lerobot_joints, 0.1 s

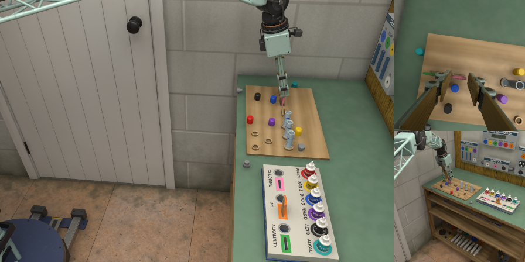R joints -28 76 39 -9 52 32, 1079 507 85, 26 0 -97, 1 -100 0, 44. Torso joints 221. Camera 887 -667 821, -9 76 -64, 99 11 0
{"j1.pos": -27.8, "j2.pos": 75.6, "j3.pos": 39.1, "j4.pos": -8.6, "j5.pos": 52.2, "j6.pos": 31.8, "grip.pos": 25, "t1.pos": 221.1}

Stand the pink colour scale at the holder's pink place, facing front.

{"j1.pos": -27.8, "j2.pos": 75.6, "j3.pos": 39.0, "j4.pos": -8.6, "j5.pos": 52.3, "j6.pos": 31.8, "grip.pos": 17, "t1.pos": 221.1}
